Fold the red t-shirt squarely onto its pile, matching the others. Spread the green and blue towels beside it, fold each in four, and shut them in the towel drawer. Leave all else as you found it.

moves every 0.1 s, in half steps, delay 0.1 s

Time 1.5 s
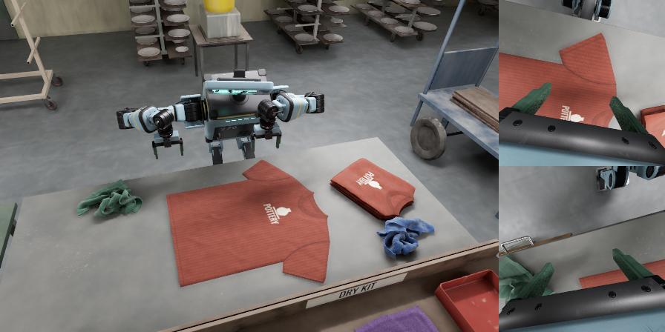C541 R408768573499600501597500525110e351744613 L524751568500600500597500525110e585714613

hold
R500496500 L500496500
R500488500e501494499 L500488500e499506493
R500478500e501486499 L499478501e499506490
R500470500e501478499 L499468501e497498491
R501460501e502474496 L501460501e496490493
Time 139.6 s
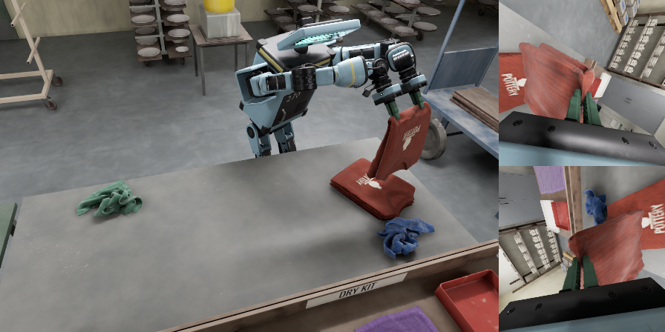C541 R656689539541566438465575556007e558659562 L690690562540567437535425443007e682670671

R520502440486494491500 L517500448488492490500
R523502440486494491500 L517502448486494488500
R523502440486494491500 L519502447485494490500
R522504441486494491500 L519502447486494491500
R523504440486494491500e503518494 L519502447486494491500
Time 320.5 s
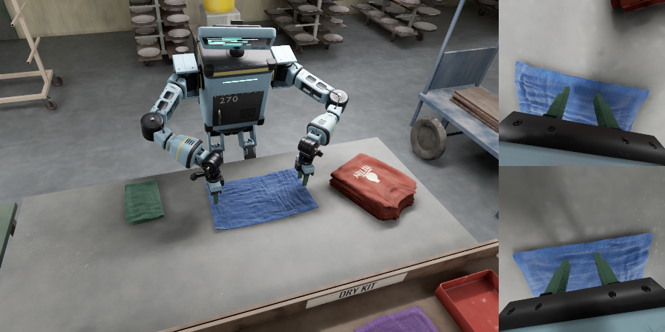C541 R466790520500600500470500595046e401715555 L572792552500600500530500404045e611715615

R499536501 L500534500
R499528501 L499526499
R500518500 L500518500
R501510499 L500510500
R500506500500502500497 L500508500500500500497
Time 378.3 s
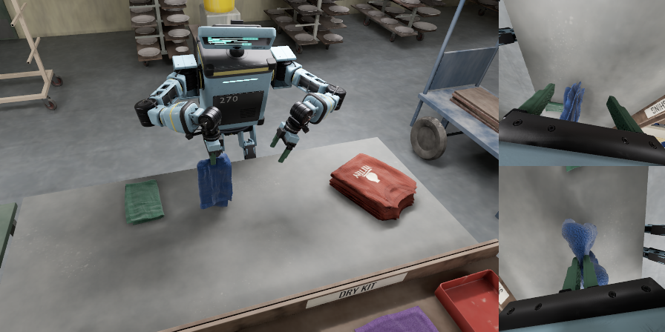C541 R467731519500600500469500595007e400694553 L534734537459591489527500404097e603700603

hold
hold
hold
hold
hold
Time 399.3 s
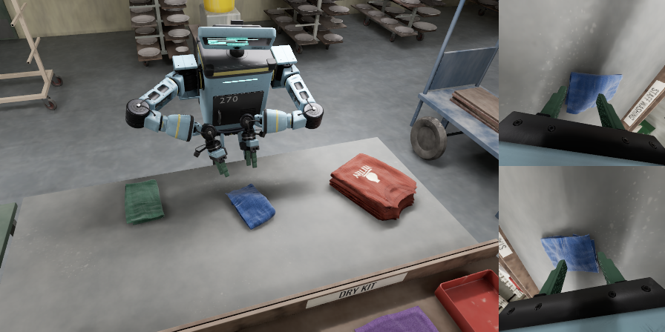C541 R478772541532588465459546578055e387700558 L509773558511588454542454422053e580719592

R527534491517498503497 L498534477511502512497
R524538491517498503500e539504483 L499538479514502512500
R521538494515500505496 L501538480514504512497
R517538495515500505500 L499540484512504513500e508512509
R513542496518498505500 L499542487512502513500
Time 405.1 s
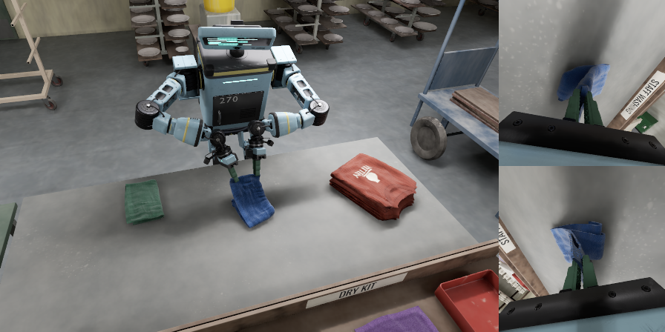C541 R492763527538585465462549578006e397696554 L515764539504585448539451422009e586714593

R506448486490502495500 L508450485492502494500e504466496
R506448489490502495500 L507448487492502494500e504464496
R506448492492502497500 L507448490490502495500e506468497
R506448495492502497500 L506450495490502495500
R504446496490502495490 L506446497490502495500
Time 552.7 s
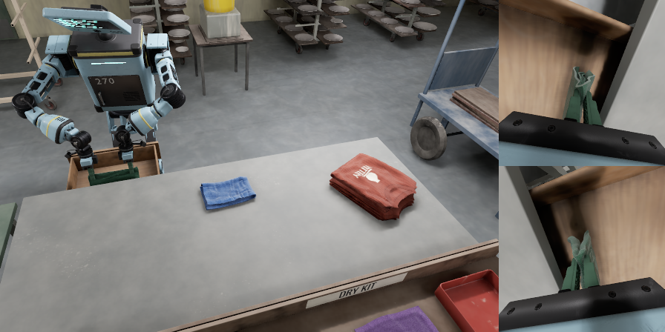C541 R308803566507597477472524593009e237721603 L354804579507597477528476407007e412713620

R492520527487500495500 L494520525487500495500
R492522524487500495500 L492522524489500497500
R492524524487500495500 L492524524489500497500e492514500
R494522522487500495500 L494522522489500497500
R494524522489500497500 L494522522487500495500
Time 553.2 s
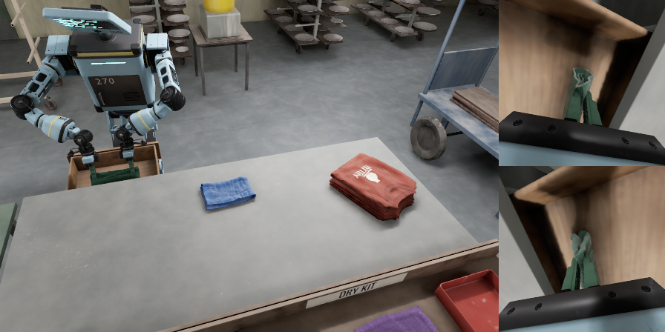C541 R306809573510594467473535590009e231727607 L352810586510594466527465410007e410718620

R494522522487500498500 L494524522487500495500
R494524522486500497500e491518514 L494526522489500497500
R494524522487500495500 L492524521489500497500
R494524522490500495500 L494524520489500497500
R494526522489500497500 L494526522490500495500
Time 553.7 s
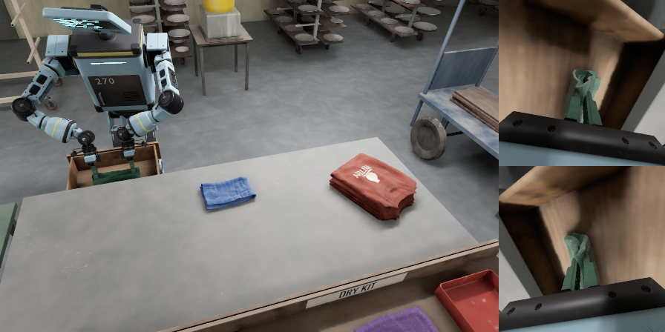C541 R304815579513589457475545586009e229732611 L350816592513589457525455414007e407725622

R495524521489500497500 L495524521489500497500
R494524522489500497500 L495524521489500497500
R494522520492500497500 L495522521492500497500
R494518517493500498500 L494516517493500498500
R495512513493500498500 L495512513496500498500
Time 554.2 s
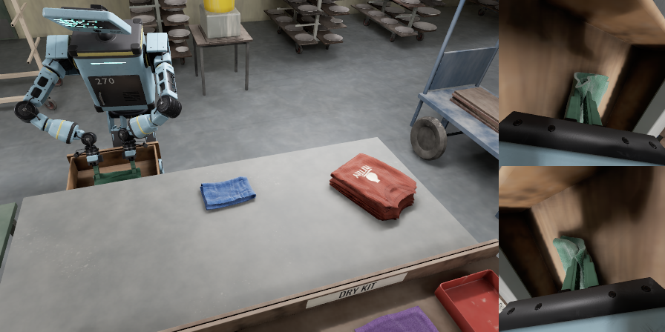C541 R303822584515585450476553582009e227738615 L348823598515585449524447419007e403732624

R497506508 L498508507
L500504503499500499500
R500500500
hold
hold
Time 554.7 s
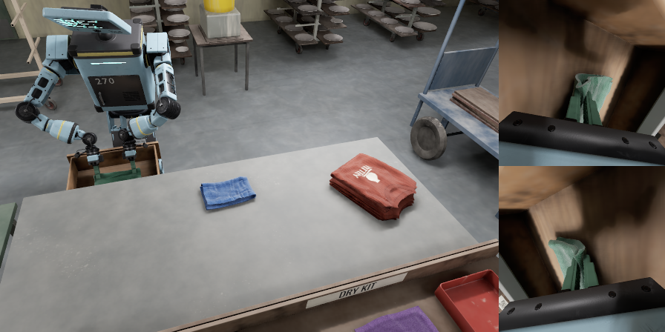C541 R302823586515584448476554581009e226740616 L348824599516584448524446419007e402733625

R500500500499500499507
hold
R500500500500500500510 L500498500500500500510
R500498500501500501508
R500498500500500500508 L500498503499500501521
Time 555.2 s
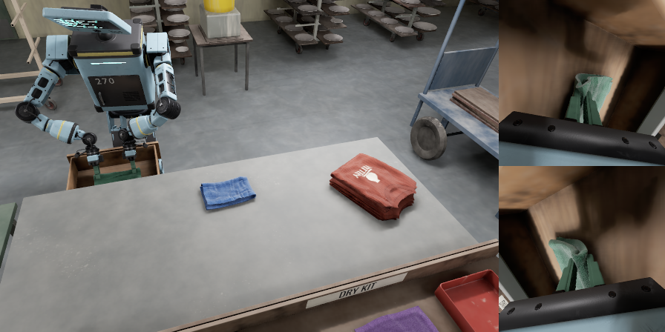C541 R302823586515584448476554581018e226739616 L348824599516584448524446419017e402733625

R500494506500500500500 L500496506500500500500
R497490511501500501505 L498490510503500500503e499492493
R495480515504500502500 L494478514e500484492
R492470518504500502505 L492470521504500502504
R495460513507500502500 L495462515507500502500
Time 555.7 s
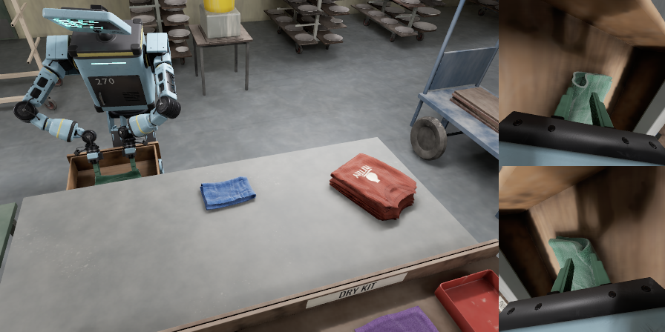C541 R301817590515586450476552582037e224737616 L347819603515586450524448418035e403730623

R498462510510500502504e493470484 L498462510510500502505
R500458500511500503500 L499458501511500503500
R500458497513500505504 L500458497511500503504
R502458496511500503500 L502458496511500503500
R502460496511500503500 L500458497513500505500
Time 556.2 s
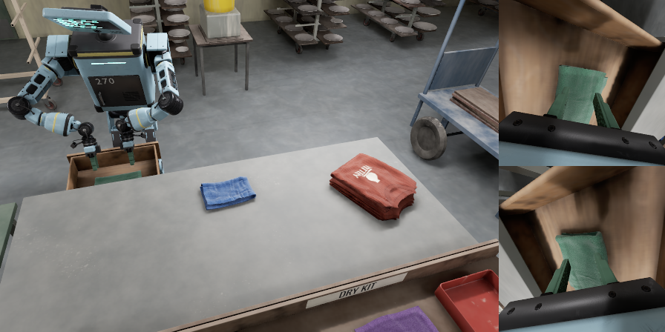C541 R301807590513590459474543587045e223729612 L347808603512590458525457413044e408722621

R502460493511500503500 L502460493511500503500e516462493
R503460489510500505504 L503460489511500503504e513462493
R505462485510500505500 L505460485511500503500e516466496
R506464483511500503500 L505464485510500505500e517470498
R505464479511500503500 L505464482508500503500
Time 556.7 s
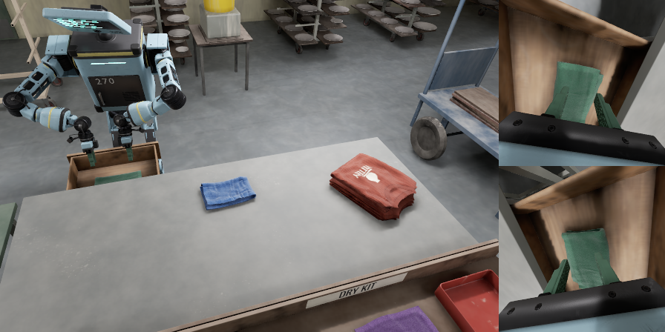C541 R302795586509595470473532591049e223721608 L348796600509595469527468409048e413713620

R506464478508500503504 L508466479510500502504
R508464476508500503500 L506466478511500503500
R506466478511502503500 L506466478511500503500
R505464479510502502500 L508464479508500503500
R505464479508500503504 L506464480508500503504
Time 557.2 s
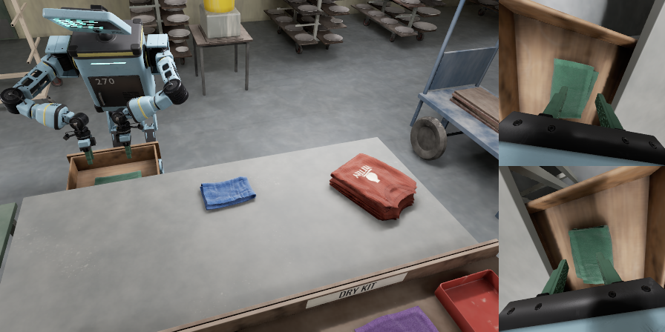C541 R303786581507597477473524593053e226715605 L349788595506597477527476407052e417706620

R506464480508500503500 L505462482507500502500
R506462480506500503500 L506462480506500500500
R505462482504500502500 L506462483504500502500
R503460480503500500503 L506462483504500502503
R503462483504500502500 L506462483504500502500
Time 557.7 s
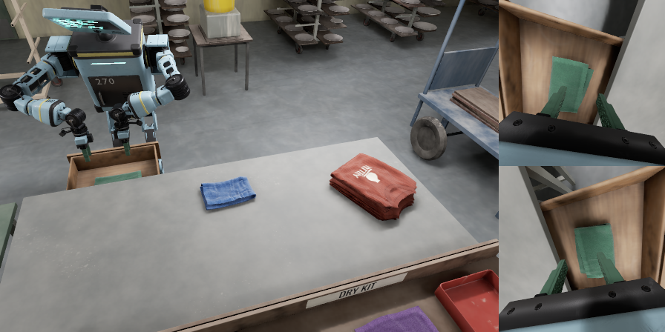C541 R305776576505598483472518594060e228709603 L351777590505598482527482406059e419700621

R505462482e510474493 L505462482504498502500e503472500
R505462482504500502500 L508460482504498502500
R502462482504500502500 L506462483
R500470486 L505470487503500500500
R502478490501500501503 L503478492503500500503
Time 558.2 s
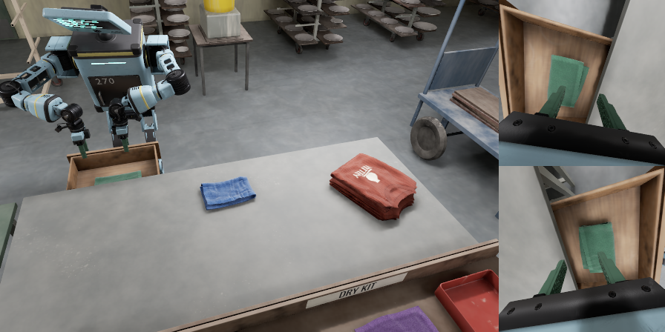C541 R306766571504599486472514595060e230703601 L352767585504599486528485405059e420694621

R502490496 L503488494
hold
hold
R500500500
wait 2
B500501500
B501503501
B502506503
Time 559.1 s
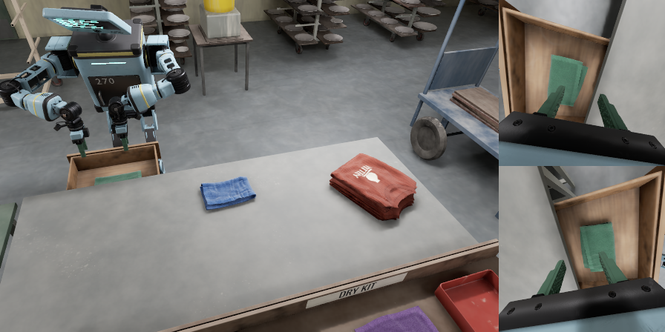C541 R306765571504599487472514595063e231703601 L353766585504599487528486405062e421693621

R501500499 B504510504
B505514505
B506517506
B506519507
B507522508
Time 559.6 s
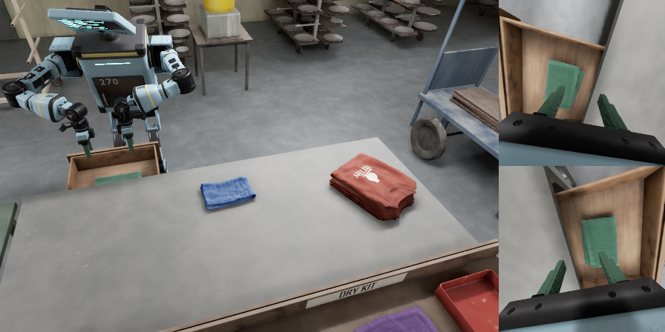C541 R317765569504599487470514594063e242703597 L364766584504599487530486406062e430693622

B509525509
B510528510
B510530511
B511532512
B512534513
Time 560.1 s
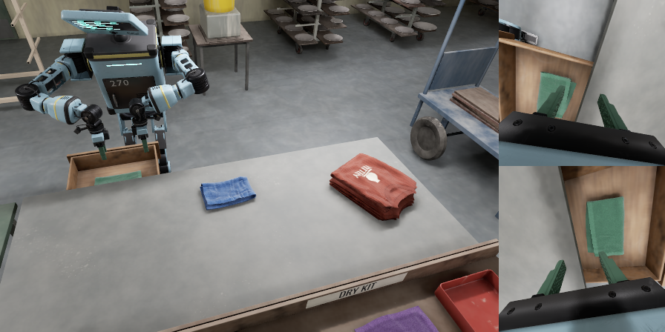C541 R336765566504599487466514593063e262703591 L382766583505599487534486407062e449693623

B512536513
B512537514
B513537514
B513538514
B513539514
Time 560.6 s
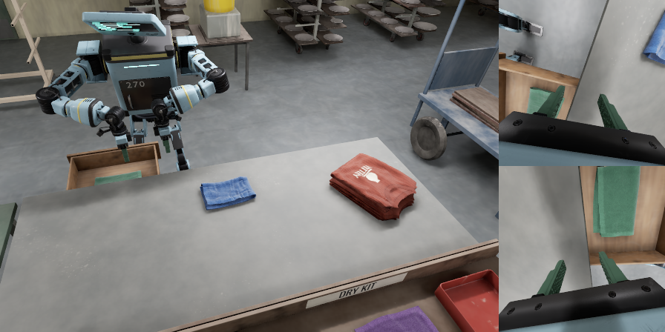C541 R364764563505599487462514591063e289703585 L409766582505599487539486409062e474693627

B513538514
B513539515
B513538515
B513537514
B512536513
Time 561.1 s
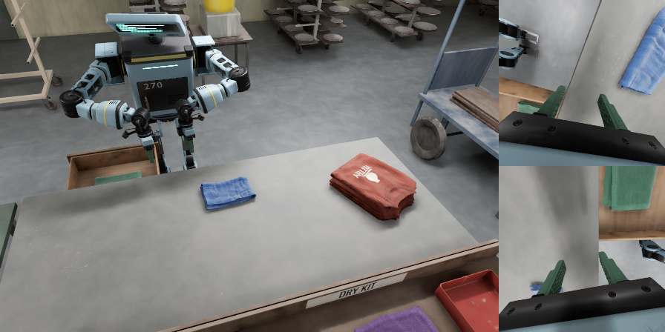C541 R393765562506599488457514589063e317703579 L437766583506599487544486411062e500693631

B512535513
B511533512
B511532512
B510529511
B509527510
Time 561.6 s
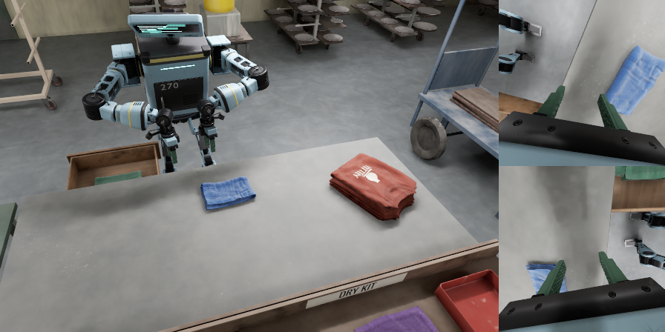C541 R419765562506599488452514587063e341703576 L462766586506599488548486413062e522693636

B508524509
B508522508
B507519507
B505516506
B504512505
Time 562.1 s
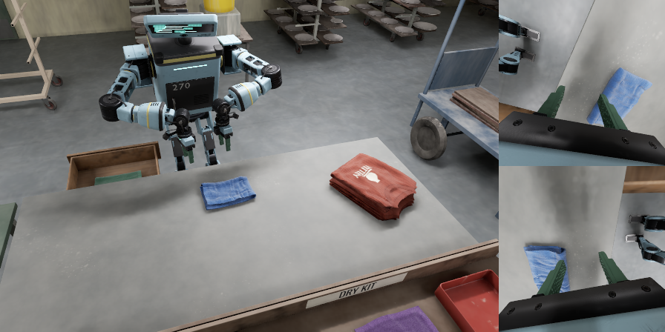C541 R437765563507599488449514585063e357703574 L479766588507599488551486415062e535693640

B503509503
B502506502
hold
hold
hold
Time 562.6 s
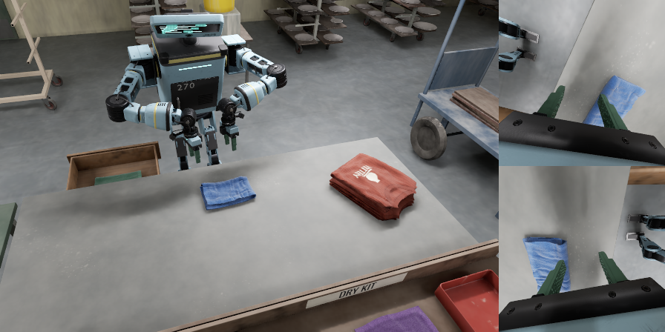C541 R441765564507599488449514585063e360703574 L483766589507599488551486415062e538693641

hold
hold
hold
R503502497 L504502496500502500500
R506504495499502499500 L507504490499504499500
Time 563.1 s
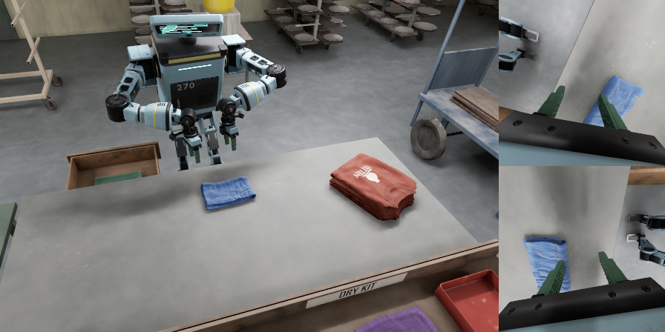C541 R440765563507599488449514585063e360703574 L482766589507599488551486415062e538693641

R512510489496506498500 L515510481496506498500
R517514484496510498497 L522512471496508498497
R522516479494510497500 L531516463494510497500
R525516477493512496500 L532518459494512497500
R525518477494512497500 L532518459493512498500
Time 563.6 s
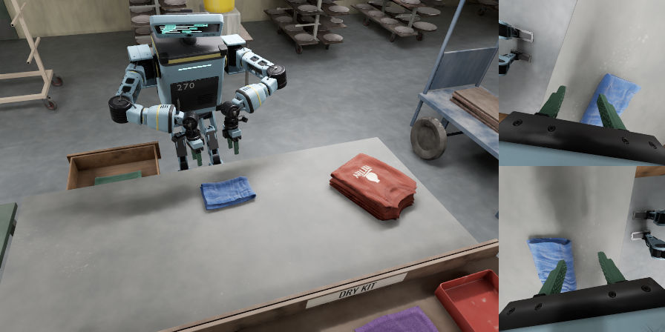C541 R445768559508598484455518588060e365705574 L488769581508598484544482412059e539696641

R523518475493512498500 L534518457492512497500
R525518477492512497500 L534518457493512496500
R525518477493512496497 L532518459493512496497e496506496
R522516479494510497500 L528516463493510498497e497504497
R519512482494508497500 L525512468493508498500
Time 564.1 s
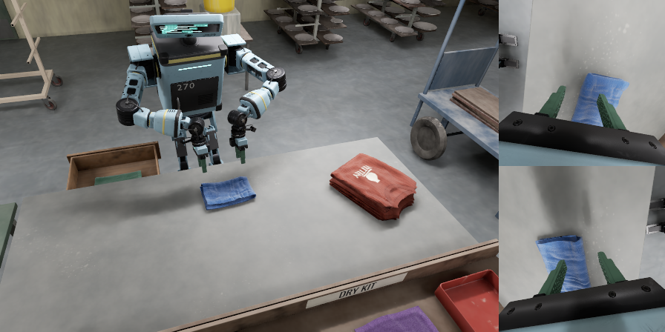C541 R451773553508597477467524591057e372709574 L497774570508597477534475409056e538699641

R515508486494506497500 L518508478496506498500
R507508493499504499500 L510506488499504499500
L504502493
hold
hold
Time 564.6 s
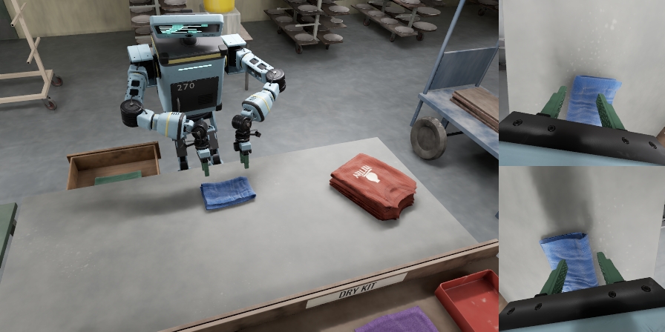C541 R454775550508596474471527592057e374710575 L501776565508596474530473408056e538700641

hold
hold
hold
R499500499
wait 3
R500504497 L499504499
R500508497 L497508497
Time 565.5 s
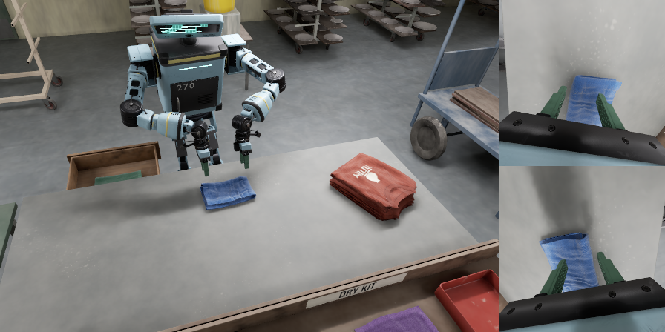C541 R454775550508596474471527592057e374710575 L501776565508596474530473409056e538700641

R500514494497500500500 L497514494499500499500
R500520492497498500503 L497520491497500500503
R500530489497498500500 L497530491497500500500
R500538489 L496538490496498498500
R500544489496500498500e507516504 L498544489
